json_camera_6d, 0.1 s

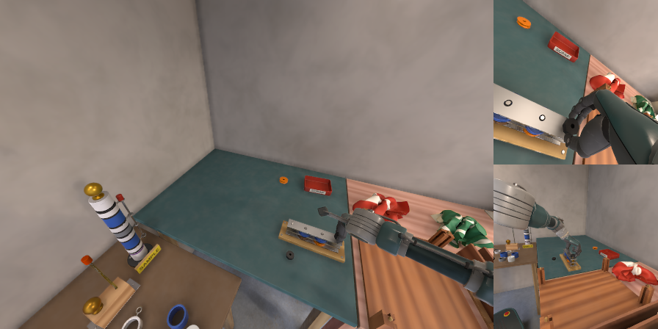R 353 268 622, 0 83 56, 53 -48 70, 23, tips 16 26 124, 24 65 125, 6 63 125, -9 40 61, -21 40 55. Base. Camera 1452, 0 -82 -57
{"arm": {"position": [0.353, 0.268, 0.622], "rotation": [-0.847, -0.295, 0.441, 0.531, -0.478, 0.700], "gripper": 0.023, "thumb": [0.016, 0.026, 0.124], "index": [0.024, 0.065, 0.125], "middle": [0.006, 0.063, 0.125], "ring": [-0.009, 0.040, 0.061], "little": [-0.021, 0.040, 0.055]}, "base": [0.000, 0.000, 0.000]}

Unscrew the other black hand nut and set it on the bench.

{"arm": {"position": [0.352, 0.269, 0.621], "rotation": [-0.993, -0.068, 0.098, 0.119, -0.555, 0.823], "gripper": 0.009, "thumb": [0.016, 0.039, 0.120], "index": [0.023, 0.056, 0.123], "middle": [0.006, 0.054, 0.122], "ring": [-0.009, 0.040, 0.059], "little": [-0.021, 0.040, 0.054]}, "base": [0.000, 0.000, 0.000]}
